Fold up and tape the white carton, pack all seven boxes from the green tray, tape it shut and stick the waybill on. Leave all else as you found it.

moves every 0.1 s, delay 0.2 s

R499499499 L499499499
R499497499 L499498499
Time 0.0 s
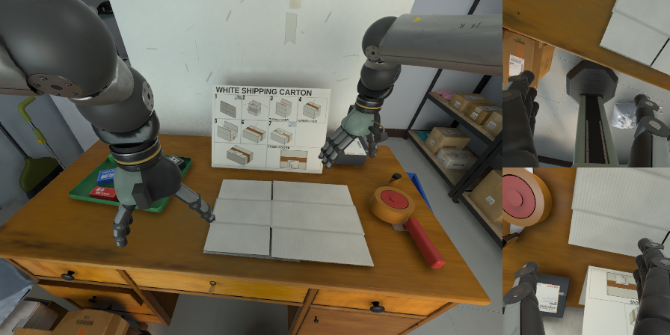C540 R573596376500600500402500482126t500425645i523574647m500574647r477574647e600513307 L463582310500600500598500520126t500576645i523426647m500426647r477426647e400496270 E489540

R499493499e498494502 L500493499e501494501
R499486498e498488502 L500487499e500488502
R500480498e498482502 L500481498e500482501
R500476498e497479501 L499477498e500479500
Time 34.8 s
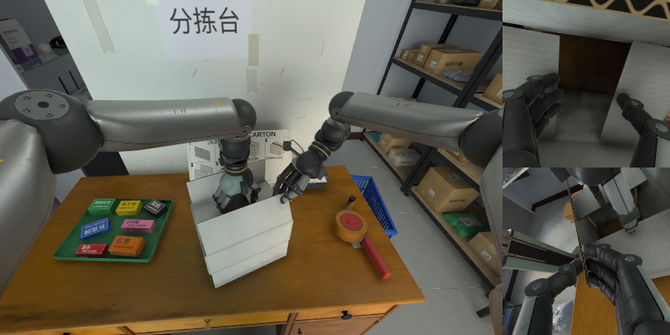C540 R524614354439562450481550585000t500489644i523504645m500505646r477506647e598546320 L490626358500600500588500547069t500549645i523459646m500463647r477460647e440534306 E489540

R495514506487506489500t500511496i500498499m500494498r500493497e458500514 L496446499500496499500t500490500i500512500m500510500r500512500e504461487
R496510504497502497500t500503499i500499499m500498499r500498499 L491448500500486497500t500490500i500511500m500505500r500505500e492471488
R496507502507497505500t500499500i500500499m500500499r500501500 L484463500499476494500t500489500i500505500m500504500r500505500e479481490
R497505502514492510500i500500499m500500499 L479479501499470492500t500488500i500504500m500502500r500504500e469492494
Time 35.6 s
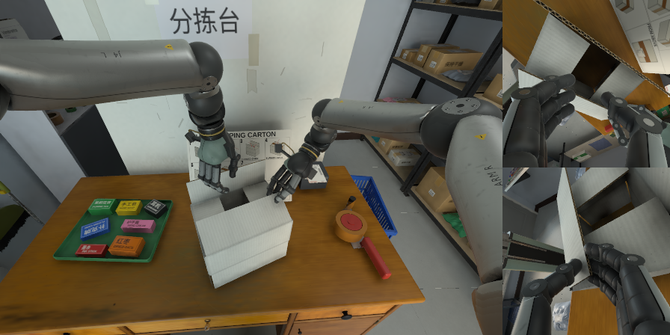C540 R521621360440562450473543586003t500485645i523507646m500506646r477507647e587545325 L480600358513599504548490587030t500527645i523478646m500478646r477478647e423518298 E489540

R493503500536475524500t500500499i500504500r500505500 L479497500500467492500t500496499i500501500m500501500r500501500
R493504498538473524500t500497500i500507501m500508499r500507500 L479497500500468492500t500490497i500504499m500504499r500505499
R494505496538471523500t500494500i500509501m500508498r500508500 L479497501500468491500t500498500i500499500m500499500r500499500
R496504494534474520500t500490500i500510501m500509499r500509500 L480497502500468491500r500499500
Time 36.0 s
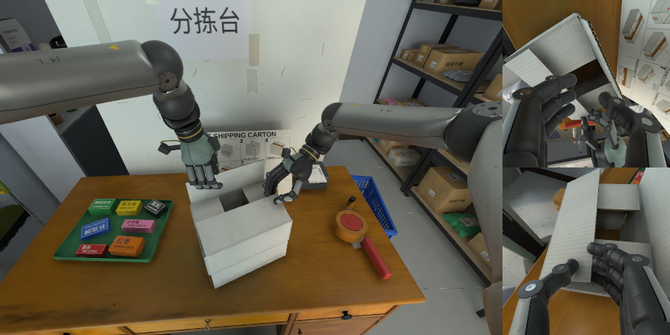C540 R518622361435564459437486576017t500481644i523512646m500516647r477513647e595544321 L472599359521597513501487599026t500524644i523480646m500480646r477479646e407523295 E489540

R497504493529477517500t500489500m500505500r500507500e510495495 L481500501500469492500
R500504491527477516500t500490501m500501501e506493495 L489510503500477495500
R501504489527476515500t500490501e506498496 L497521505500486497500t500499500i500501500m500501500r500501500e497514503
R503504490525478514500t500491502e507503497 L503525507500493498500t500496500i500504500m500504500r500504500e503514506
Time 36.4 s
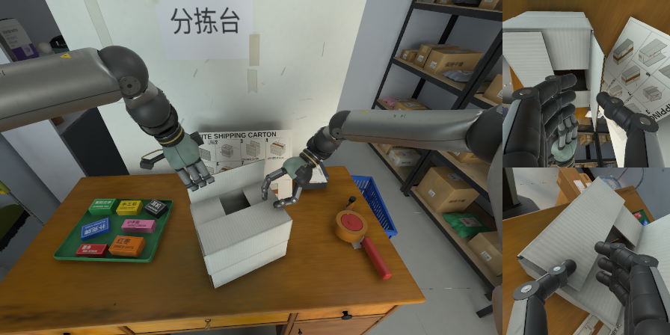C540 R517623359433564463426446539028t500477643i523521646m500523646r477521647e600543319 L465599361524594522461489591027t500523645i523478646m500478646r477479646e398527291 E489540

R503503491521481512500t500490502e505505497 L506523506
R503503491518483510500t500489503 L504516502t500501500i500504500m500504500r500504500
R502503492516484509500 Li500504500m500504500r500504500
R501503494510490505500t500487504 Lt500502500i500504500m500504500r500504500
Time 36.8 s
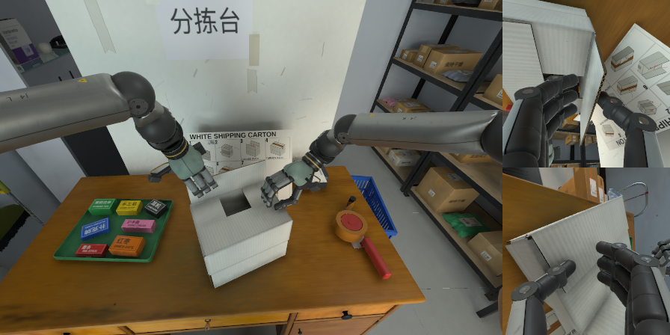C540 R518623356432564464433426495027t500477643i523521646m500522647r477522647e603541317 L467609364524594524452490587022t500521645i523481646m500481646r477482646e397533293 E489540

R500503496504496502500 Li500504500m500504500r500504500
Rt500486504 Li500504500m500504500r500504500
Li500504500m500504500r500504500
Rt500486504 Li500504500m500504500r500504500
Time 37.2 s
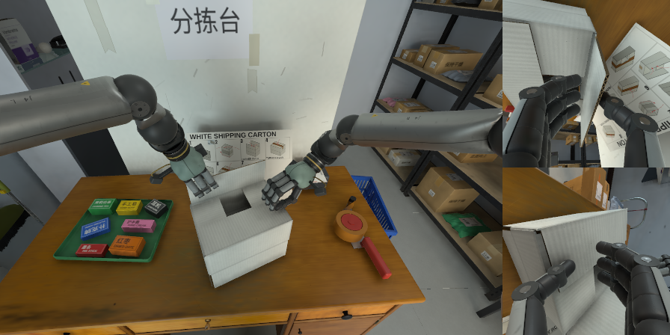C540 R519623355433564464439424477028t500476644i523521646m500522647r477522647e604540316 L467610364524594524453490587019t500523645i523486646m500486646r477486646e398534294 E489540

Rt500485504 Li500504500m500504500r500504500
Li500504500m500504500r500504500
Rt500484503 Li500504500m500504500r500505500
Li500504500m500504500r500505500
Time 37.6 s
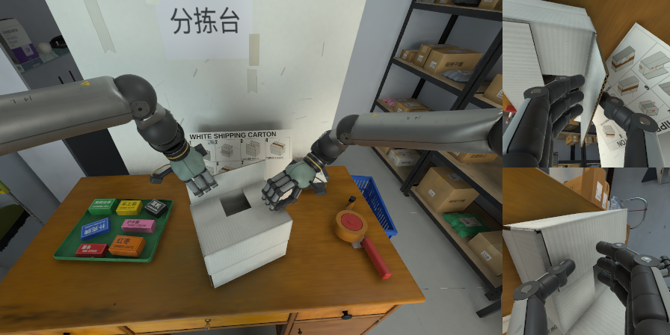C540 R519623355433564464439424477028t500476645i523521646m500522647r477522647e604540316 L467610364524594524453490587015t500523645i523490646m500490646r477491646e398534294 E489540

Rt500483503 Li500504500m500504500
Lt500498500i500501500m500501500r500500499
Rt500482503 Lt500492498i500502499m500502499r500502499
Rt500482502 Lt500497500i500502500m500502500r500501500
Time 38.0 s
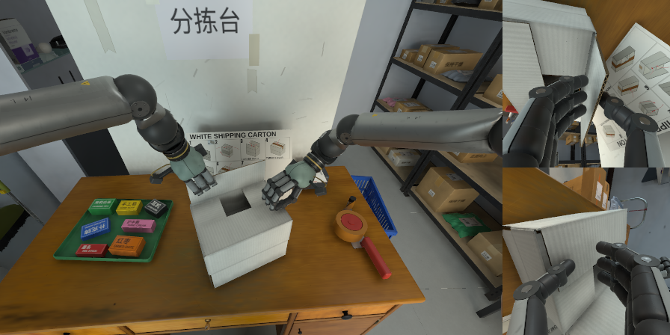C540 R519622355433564464439424477029t500476645i523521646m500522647r477522647e604540316 L467609364524594524453490587011t500523645i523494646m500494646r477495646e398534294 E489540

Lt500499500i500501500m500501500r500500501
Lt500494498i500503499m500503499r500502499
Lt500488495i500505497m500506497r500505497
Lt500486495i500506497m500507497r500506497
Lt500487495i500506498m500506498r500506498
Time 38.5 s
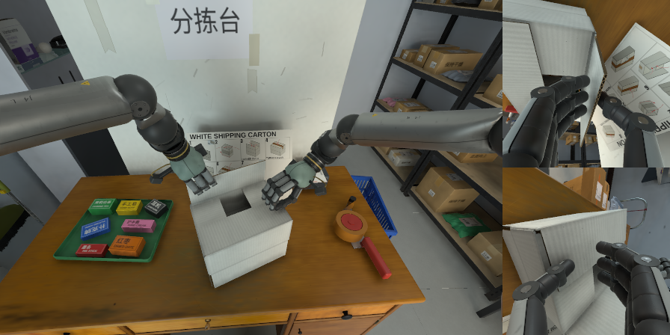C540 R519622355433564464439424477029t500475645i523521646m500522647r477522647e604540316 L467610364524594524453490587007t500520645i523496646m500496646r477495646e398534294 E489540

Lm500505498r500506498
hold
Lt500489496i500504499m500506498r500506498
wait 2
L500500499501500501500t500488495i500505498r500506497
L501500497503500502500
L504502492507500504500
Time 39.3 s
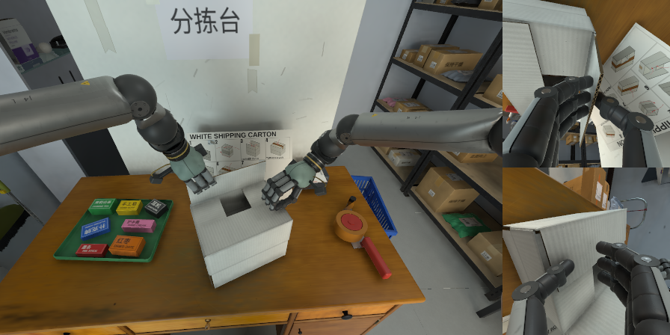C540 R519622355433564464439424477029t500475644i523521646m500522647r477522647e604540316 L467609364524594524453489588000t500516644i523500645m500500645r477499645e398534294 E489540

L506504487511500506500
L509505483515500507500
L510507482517500509500
L511509481519500510500
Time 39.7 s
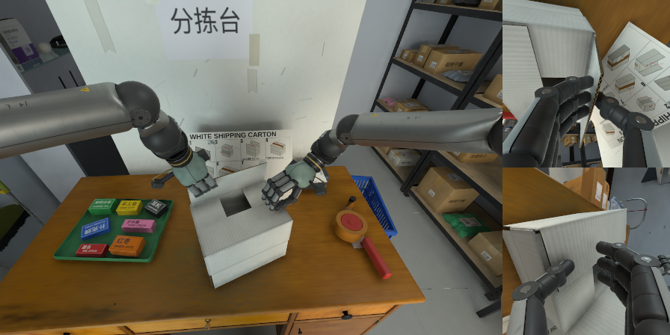C540 R519622355433564464439424477029t500475644i523521646m500522647r477522647e604540316 L468610361519592533454478586000t500516644i523501645m500500645r477499645e397533293 E489540

L512511481519500510500
L511513483519501510500
L511514485518501509500e534500517
L510514486516500508500e544495518
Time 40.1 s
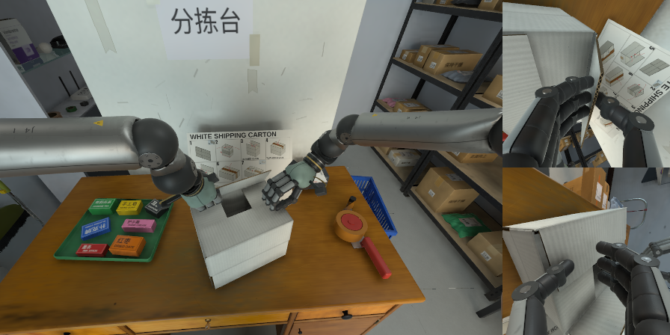C540 R519622355433564464439424478030t500475644i523521646m500522647r477522647e604540316 L471614354504580560460446574000t500517644i523501645m500500645r477500645e402532296 E489540

L509513488514500507500t500490497i500503499m500503499r500503499e548491516
L508510491505501502500t500496499i500501500m500501500r500501500e531489507
L506506494495501497500t500501500i500499500m500500499r500500499e505487497
L503504496488500494500m500499500r500500499e482490491
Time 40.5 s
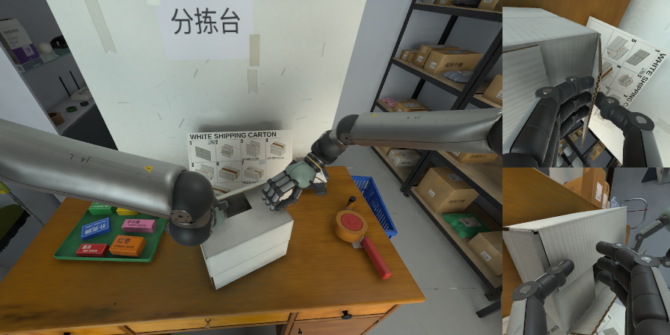C540 R519622355433565464439424478030t500475644i523521646m500522647r477522647e604540316 L474619349496565576468427560000t500517644i523501645m500500645r477499645e418528301 E489540

Rt500484502 L501503496483500492500t500498500i500499500m500501500r500501500e472499489
L501503496481500490500t500497499m500499500r500500501e467504488
L502504496479500488500t500499499i500498500m500498500r500498500e468507488
L502504497477500487500t500502499i500493500m500493500r500493499
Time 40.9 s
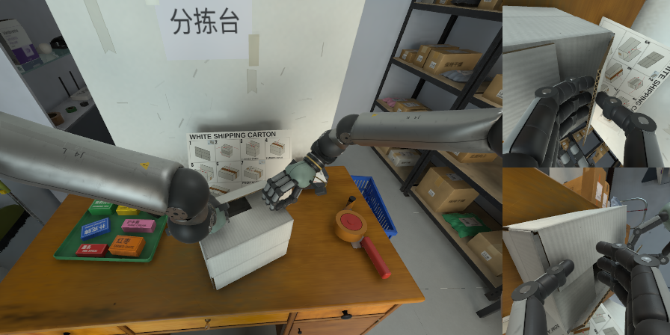C540 R519622355433565464439424477030t500475644i523521646m500522647r477522647e604540317 L475620348501575566462439570003t500521645i523501645m500500645r477499645e412526299 E489540

Rt500484503 L502505497475501487500t500499499i500494501m500494501
L501507497475501487500t500501499i500492501m500492501r500491499
L501507498476500487500t500501499i500491501m500491501r500491501
L501507498480500489500t500505500i500486501m500485500r500488502
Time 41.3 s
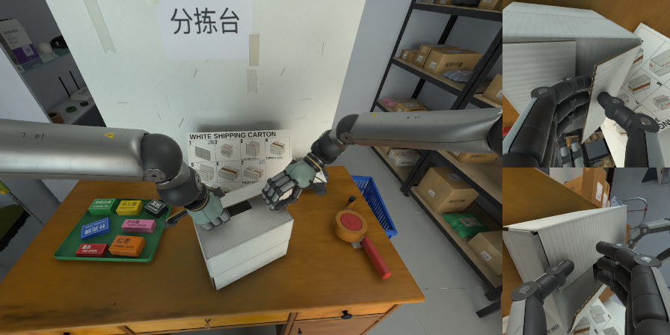C540 R519622355433565464439424477030t500475644i523521646m500522647r477522647e604540317 L476622346516591539454472584011t500524644i523496645m500496645r477494645e400529294 E489540

L500506498484501491500m500489501r500492502
Rt500485503 L501506498487501493500t500507500i500488501m500489500r500491501
L501506498491500495500t500508500i500492500m500493500r500493500
L501506497495500497500t500511500i500491500m500491500r500491500
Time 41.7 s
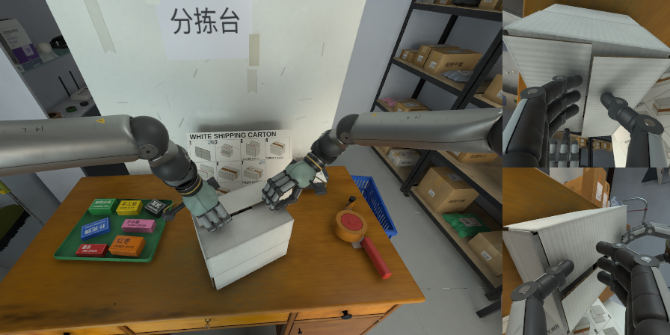C540 R519622355433565464439424477030t500475644i523521646m500522647r477522647e604540316 L477623345531594512453504588028t500529644i523484646m500483646r477482646e397535294 E489540

L501505497t500513500i500489500m500492500r500492500
Lt500513501i500488501r500494500
Lt500512501i500490501
Rt500486503 Lt500500501i500497500m500498500
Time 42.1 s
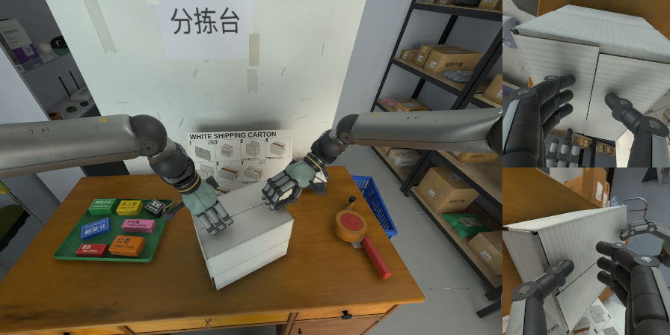C540 R519622355433565464439424477030t500474644i523521646m500522647r477522647e604540316 L477624344535594505453513587043t500535644i523475646m500474646r477474647e397537294 E489540

Lt500497501i500501500
Lt500496501i500503500
Rt500486504 Lt500497501
R500503498 Lm500502500r500501500
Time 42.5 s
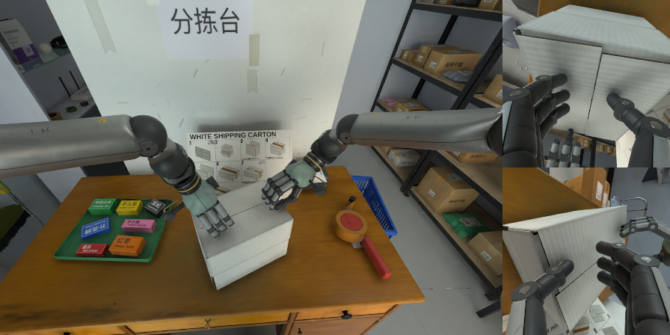C540 R519622356433565464439424477030t500475644i523521646m500522647r477522647e604540316 L477624344535594505453512587047t500535644i523468646m500470646r477470646e397537294 E489540

R505494500 Lt500493499i500504499m500505499r500504499
R512487503502498501500t500482502i500504500m500503500r500504500e504497497 Lt500487498i500508499m500508499r500507499
R521487503509492502500t500483500i500506500m500505500r500505500e505494495 Lt500486498i500509499r500507499
R527493501515486502500t500493499i500505500r500505500e505491495 L500504498t500490498i500507499m500503499r500504499
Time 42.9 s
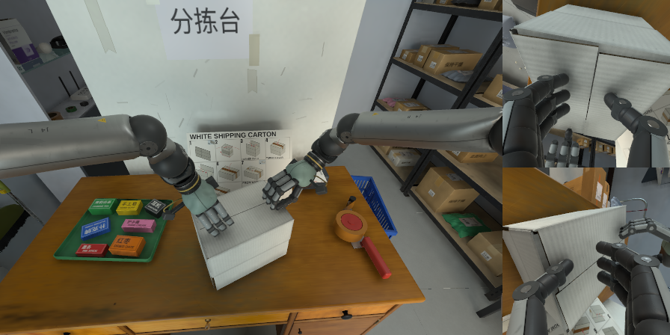C540 R521620356433565464439424477036t500469647i523522646m500522647r477522647e605539315 L477624344535594505453513587041t500531644i523470646m500473646r477472646e397537294 E489540

R529502498520481502500t500506498e504495496 Lt500496500i500504500m500499500r500499500
R528510496522478502500t500512498e502501498 Lt500502501i500502500m500497500r500497500
R527514496521476502500t500512499e504503499 Lt500505502i500500501m500496501r500496501
R528515496521475502500t500508499e502504499 Lt500507502m500496501r500496501
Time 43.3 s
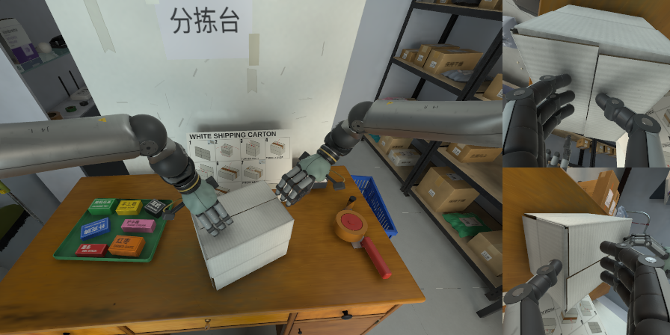C540 R531619356437570466448430452050t500459647i523527647m500527647r477526647e607536313 L477624344535594504453514587026t500521642i523473646m500477645r477477645e397537294 E489540

R528514496520475501500e505506498 Li500499501
R528514496520475501500e505506497 Lt500507502m500497500
R528514496519474501500e505506497 Lt500507502i500498501m500498500r500498500
R528514496518473500500t500501500e506507497
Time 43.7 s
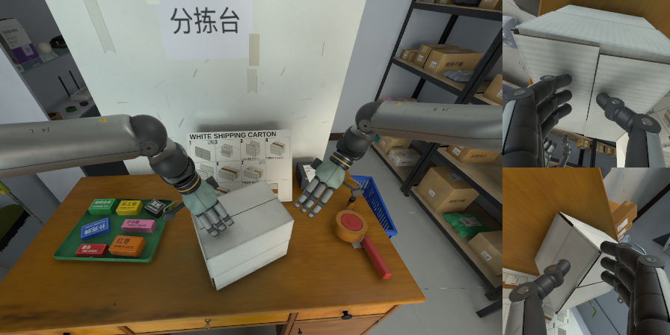C540 R544625355447579468474449418040t500470645i523527647m500527647r477527647e611539311 L477625344535594504453514587032t500523643i523473646m500473646r477473646e397537294 E489540

R527514496517472500500e503503498
R527514496516472500500e504502497 Lt500506502i500497501
R528514496515471500500e504501497
R528514496514471499500e504502497
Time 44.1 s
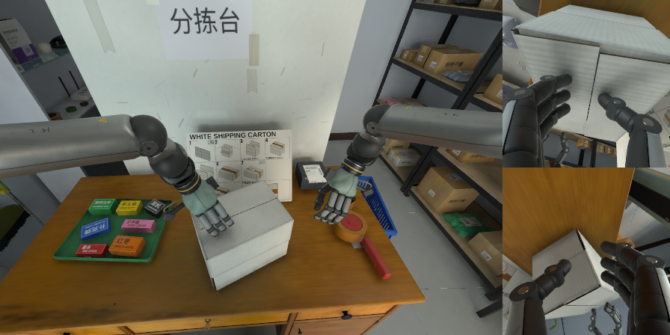C540 R556632353458586472511474404039t500471645i523527647m500527647r477527647e614541308 L477625344535594504453514587035t500525643i523473646m500471646r477471646e397537294 E489540

R528514496514471499500e506504495
R528514496513471499500
R527513497512471499500
R527514496511470498500e505504496
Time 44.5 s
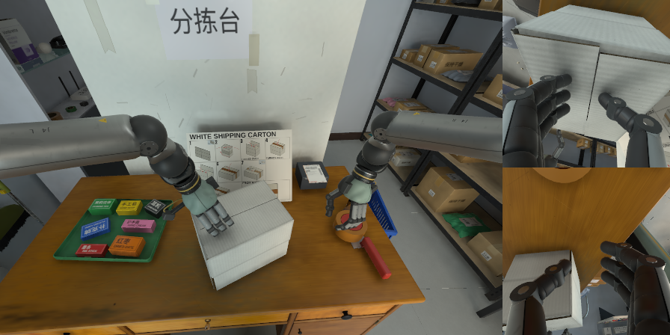C540 R569639352470592476551494414038t500471645i523527647m500527647r477527647e617542306 L477624344535594504453514587036t500525644i523473646m500471646r477471646e397537294 E489540

R527514496510469497500e504506497
R529515496509469497500
R528514496508469497500e504507496
R528514495507469497500e505507495
